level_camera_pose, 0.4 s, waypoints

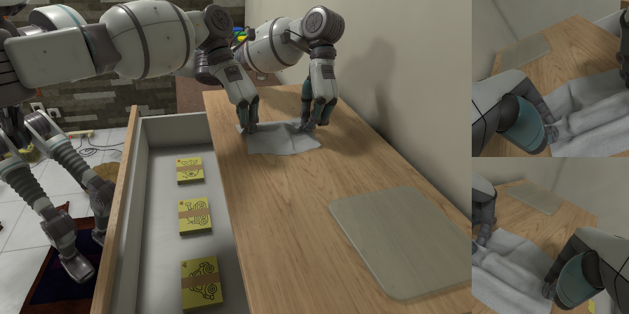R 36 391 624, 17 98 5, 31 -1 -95, 0, tips 22 48 152, 25 67 154, 9 56 79. L 197 405 660, -17 99 1, -26 -6 97, 0, tips 22 -49 151, 25 -69 152, 9 -54 89. Camera 1377, 1 62 79, 100 -1 0
R509598406517598505531499405000t500500500i500500500m500500500 L549601415483599501474494597000t500500500i500500500m500500500

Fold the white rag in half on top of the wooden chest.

Rt501513495i502488496 Lt503472487i505527488m500500494
